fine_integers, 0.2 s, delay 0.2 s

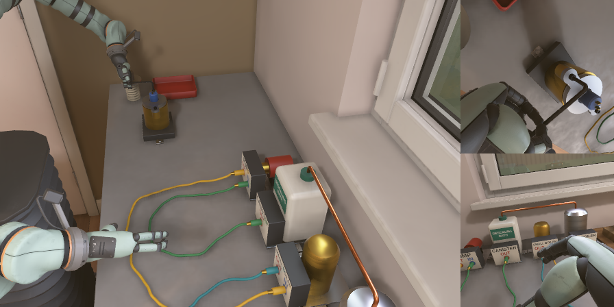R 383 -241 195, 36 70 -61, 89 -45 2, 81, tips 13 -10 103, 18 89 104, 3 90 105. L 361 416 144, 10 -99 -8, -4 -8 100, 0, tips 15 -31 91, 16 -42 93, 6 -38 52. Base. Camera 449 -720 751, 16 76 -63, 98 -20 1
38297,-24123,19492,-21032,-13118,-10402,8060,1260,-1034,10330,1784,8897,10428,338,8961,10529,36055,41608,14412,16473,416,1153,0,1472,-3093,9123,1587,-4243,9267,585,-3837,5227,0,0,0

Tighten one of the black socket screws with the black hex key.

38301,-24021,19513,-21038,-13133,-10410,8060,1258,-1031,10331,1784,8896,10429,337,8961,10529,36577,43977,14288,16404,-1837,-871,36,1772,-4793,7923,1991,-2707,7926,584,-3793,5269,-22,-11,0
